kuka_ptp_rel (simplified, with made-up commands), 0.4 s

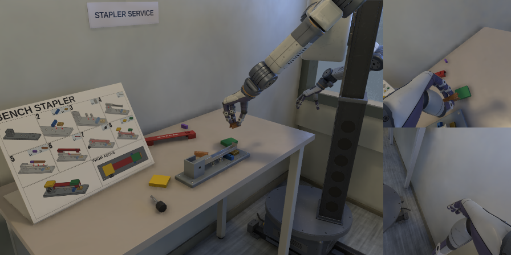R joints -56 -2 39 110 75 -50 -79, 100 -380 710, 0 0 -100, 97 26 0, 96, tips 15 -12 123, 21 106 124, 4 106 125, -13 107 122, -28 104 102. L joints 47 115 -97 112 -18 15 91, 281 532 908, 2 -1 -100, -95 30 -2, 9, tips 15 -32 124, 24 -55 126, 7 -58 125, -10 -43 56, -22 -42 50. Torso joints 758. Base. Camera -40 1607 1339, 39 -84 -38, -91 -42 0

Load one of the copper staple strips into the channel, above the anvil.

L: PTP_REL {A1 5.93, A2 -1.58, A3 -4.92, A4 -14.37, A5 5.28, A6 10.43, A7 -5.35}
L: GRIP(0.0)
L: SET_middle({middle_x -0.8, middle_y -0.8, middle_z 1.2})
